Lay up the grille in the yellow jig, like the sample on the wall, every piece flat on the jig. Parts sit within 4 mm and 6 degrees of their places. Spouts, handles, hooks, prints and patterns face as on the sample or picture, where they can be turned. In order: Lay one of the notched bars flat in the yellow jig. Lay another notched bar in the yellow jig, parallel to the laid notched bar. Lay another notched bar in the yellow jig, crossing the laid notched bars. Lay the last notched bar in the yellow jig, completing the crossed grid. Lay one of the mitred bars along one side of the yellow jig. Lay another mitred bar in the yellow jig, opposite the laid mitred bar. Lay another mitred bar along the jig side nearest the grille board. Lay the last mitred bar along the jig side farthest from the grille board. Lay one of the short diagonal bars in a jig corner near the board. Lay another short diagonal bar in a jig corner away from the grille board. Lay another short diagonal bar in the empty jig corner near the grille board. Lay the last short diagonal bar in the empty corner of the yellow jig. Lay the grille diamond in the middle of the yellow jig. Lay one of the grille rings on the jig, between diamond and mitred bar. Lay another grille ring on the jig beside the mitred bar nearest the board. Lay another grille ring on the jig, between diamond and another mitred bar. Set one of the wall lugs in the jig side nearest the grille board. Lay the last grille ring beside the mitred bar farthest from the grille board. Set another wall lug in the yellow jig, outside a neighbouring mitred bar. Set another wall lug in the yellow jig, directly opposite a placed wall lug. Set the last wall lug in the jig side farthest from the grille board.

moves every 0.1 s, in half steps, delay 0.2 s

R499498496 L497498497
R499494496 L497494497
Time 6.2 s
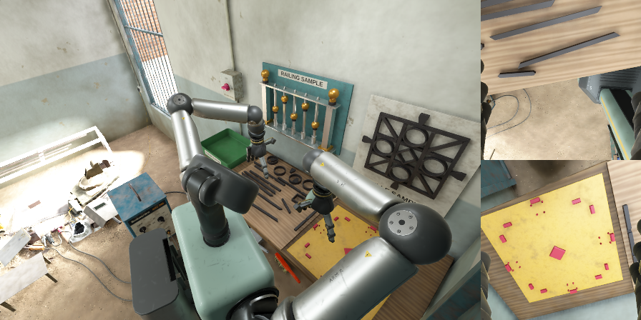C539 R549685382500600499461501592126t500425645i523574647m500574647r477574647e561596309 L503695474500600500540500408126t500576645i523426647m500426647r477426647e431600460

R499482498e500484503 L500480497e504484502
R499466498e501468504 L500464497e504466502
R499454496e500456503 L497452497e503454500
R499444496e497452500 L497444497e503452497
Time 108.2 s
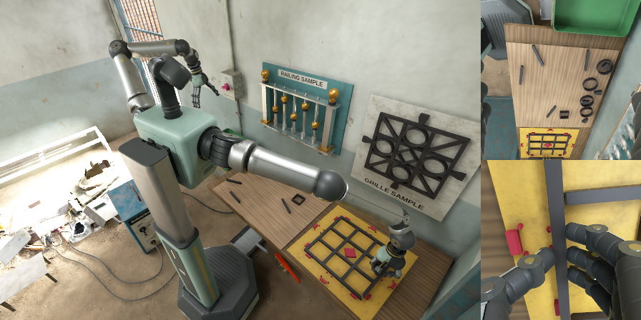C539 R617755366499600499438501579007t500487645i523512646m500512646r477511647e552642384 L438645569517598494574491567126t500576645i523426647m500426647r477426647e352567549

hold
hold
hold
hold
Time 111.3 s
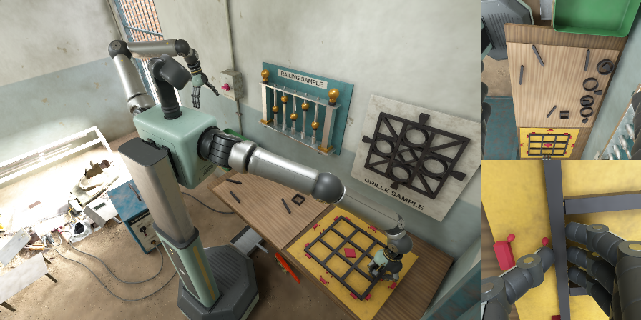C539 R616760367500600499438500578010t500485645i523513647m500513647r477513647e552646385 L438644569517598494574491567126t500576645i523426647m500426647r477426647e352567549

R489462510501496498500t500497500i500504500m500503500r500504500
R475458529501490498500m500503500
R457462551500484500500t500497500m500503500
R441470569500476500500
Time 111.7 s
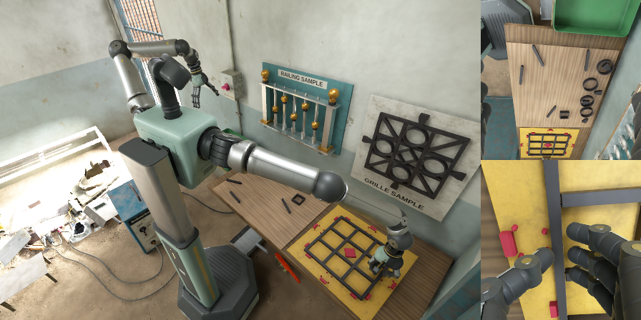C539 R615754368500600499436501577013t500484644i523515647m500514646r477514647e551641381 L438644569517598494574491567126t500576645i523426647m500426647r477426647e352567549

R432478580500472500500
R428486585500472500500
R427492587500470500500
R428496585500470500500
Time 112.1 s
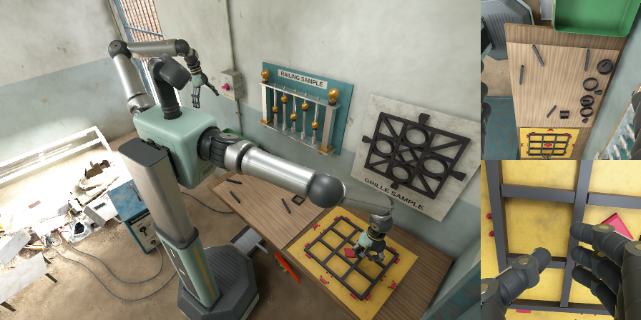C539 R603749383501600499424501565017t500482644i523517647m500516646r477517647e545631369 L438644569517598494574491567126t500576645i523426647m500426647r477426647e352567549

R427498584501472503500
R427498584501472503500
R427498584500472500500
R427496584500472500500
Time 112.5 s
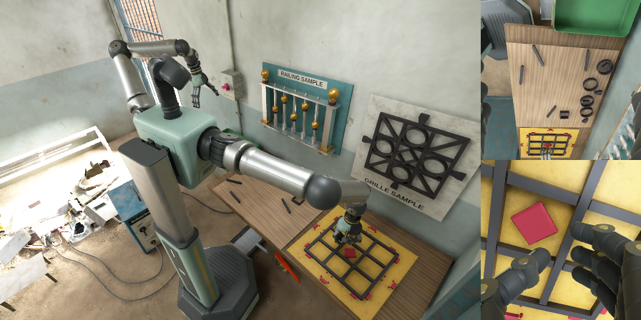C539 R588748402500600499412501547017t500482644i523517647m500517646r477517647e542629366 L438644569517598494574491567126t500576645i523426647m500426647r477426647e352567549

R427496584502472501500
R428498585502470501500
R427498584500470500500
R427498584500472500500
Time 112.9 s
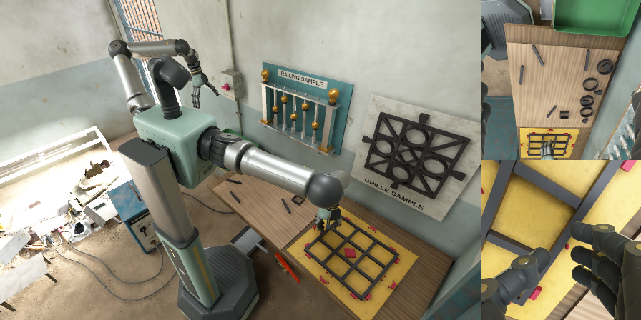C539 R573748420500600499404501527017t500482644i523517647m500517646r477517647e544630368 L438644569517598494574491567126t500576645i523426647m500426647r477426647e352567549

R428498585500472500500e535516554
R429498583499472502500
R430496586500470500500
R425502583500470500500
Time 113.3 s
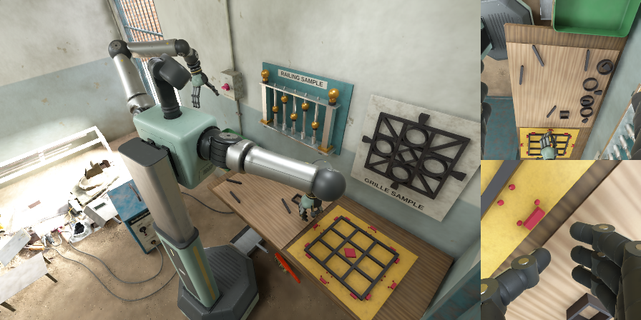C539 R558748438501600499400501505017t500482644i523517647m500517646r477517647e549633376 L438644569517598494574491567126t500576645i523426647m500426647r477426647e352567549

R430504579500472500500
R434508577499474502500e527520592
R444510564499478502500e521516588
R460512546500484500500
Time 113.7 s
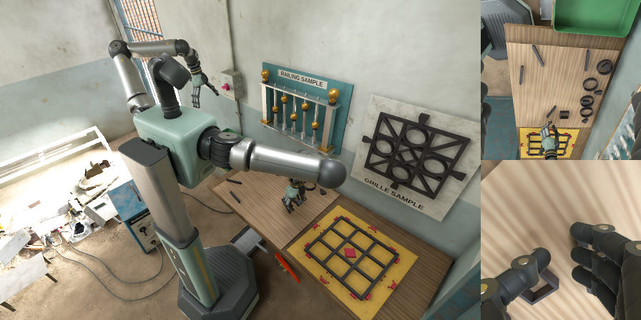C539 R543749456500600499401500483017t500482644i523517647m500517646r477517647e556638393 L438644569517598494574491567126t500576645i523426647m500426647r477426647e352567549

R473516528500490500500
R489518510
R497514501
hold
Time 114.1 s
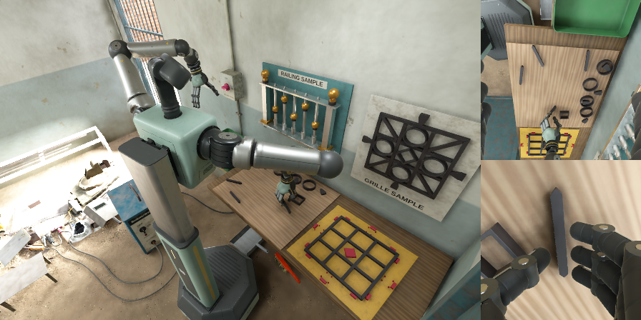C539 R535752466500600498404500473017t500482644i523517647m500517646r477517647e559641407 L438644569518598494574491567126t500576645i523426647m500426647r477426647e352567549

hold
hold
hold
hold
R501500498
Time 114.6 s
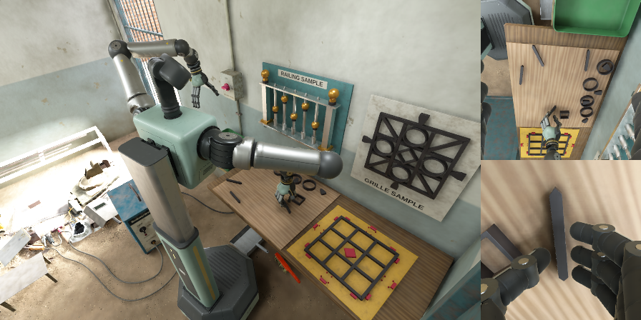C539 R535754466500600498404500473017t500482644i523517647m500517646r477517647e559642408 L438644569518598494574491567126t500576645i523426647m500426647r477426647e352567549

hold
hold
hold
R498508499
R498518499501500498500
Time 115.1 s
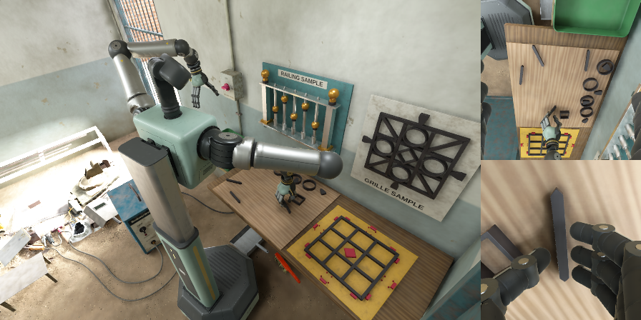C539 R536754466500600498404500473017t500482644i523517647m500517646r477517647e559642408 L438644569518598494574491567126t500576645i523426647m500426647r477426647e352567549

R498522499
R499520497
R498516496
R498510499
